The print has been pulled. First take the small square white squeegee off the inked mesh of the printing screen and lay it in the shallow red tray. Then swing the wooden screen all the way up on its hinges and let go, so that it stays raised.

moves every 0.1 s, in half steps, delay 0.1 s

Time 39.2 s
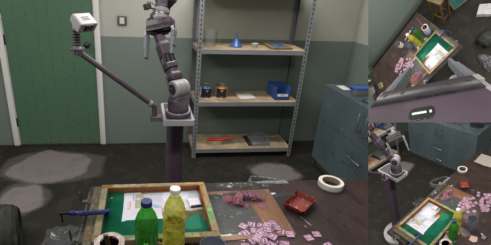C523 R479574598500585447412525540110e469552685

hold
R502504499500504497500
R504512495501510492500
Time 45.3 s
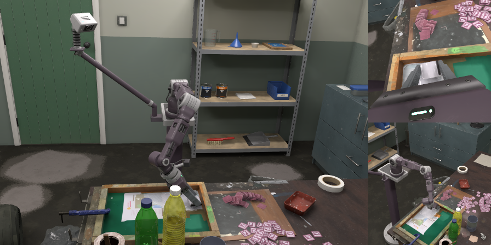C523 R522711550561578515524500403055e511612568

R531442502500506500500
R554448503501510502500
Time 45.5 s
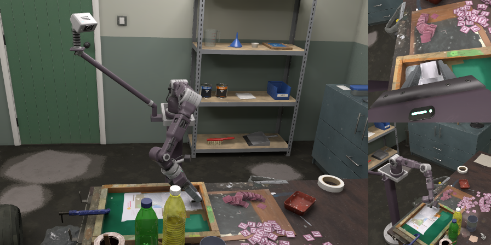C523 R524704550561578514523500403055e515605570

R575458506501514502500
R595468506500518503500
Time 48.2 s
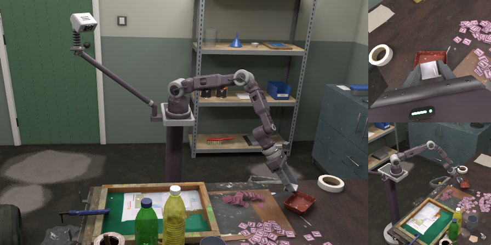C523 R623697556556578472454501411055e570597609

R533518481498502501500
R539528479
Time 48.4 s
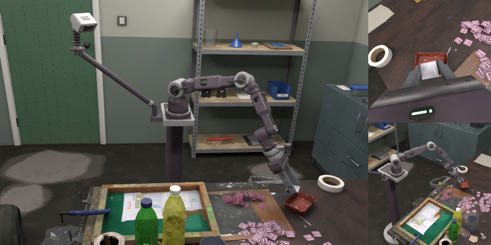C523 R625699555555578472454501411055e570600609

R538536481e511558495
R527544486499502498500e502554486
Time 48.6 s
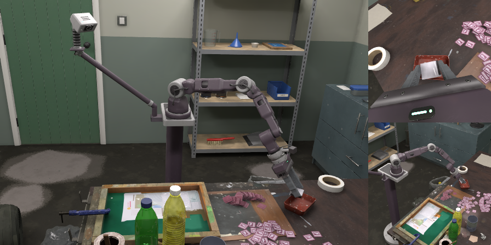C523 R630702552555579471453500412055e573605610

R513548491
R505546497
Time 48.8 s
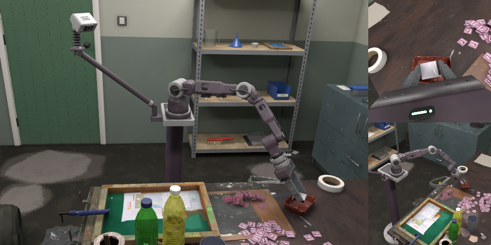C523 R632707551555578471453500412055e573611609

R502540499
R500530500
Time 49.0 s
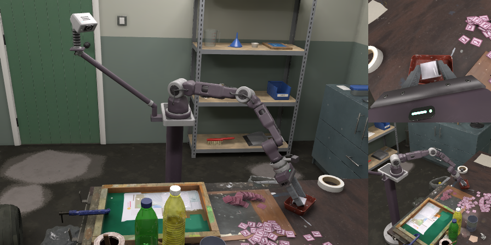C523 R632712551555578470453500412055e573617608

R500518500
R500508500500500500512
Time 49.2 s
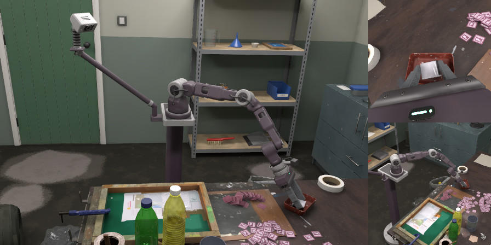C523 R632714551555578470453500412055e573618607

hold
hold
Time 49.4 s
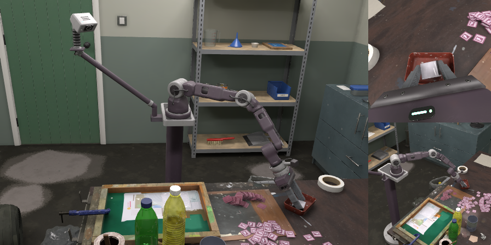C523 R632715551555578470453500412055e573619607

hold
hold
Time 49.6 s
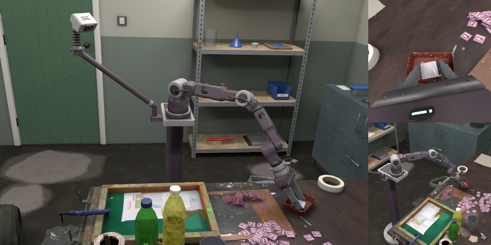C523 R632715551555578470453500412067e573619607

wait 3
R500494500
R500486500
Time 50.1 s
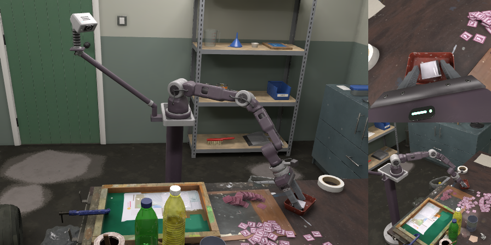C523 R632715551555578470453500412067e573619607

R498470501
R492454503
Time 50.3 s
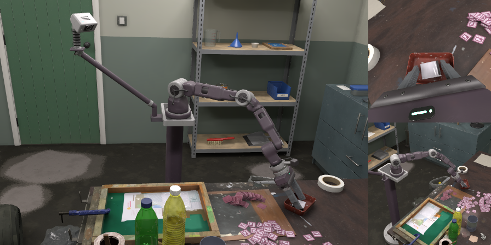C523 R632713551555578470453500412067e573616607

R480442507499494506500
R465438510498486511505
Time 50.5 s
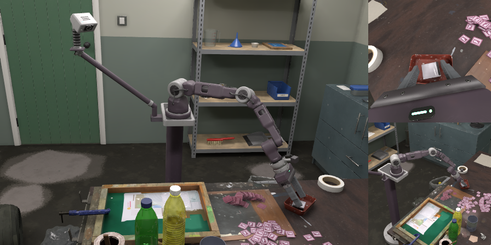C523 R632709551555578470453500412067e573614608

R446444517496474522500
R423452520495464531509e486428512
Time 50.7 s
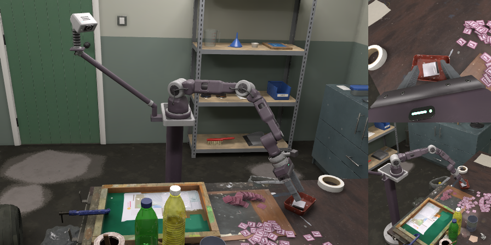C523 R627701552553580473458497409067e571603609

R405466526492454537500e483436507
R392476528495446541511
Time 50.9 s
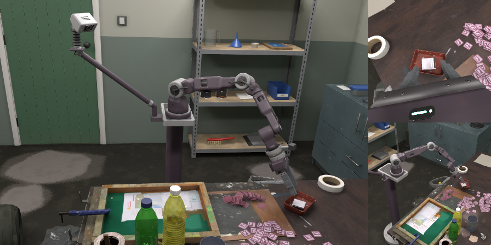C523 R622698554549584476468492406070e571599610

R388484528497440541500
R385486528500438542504
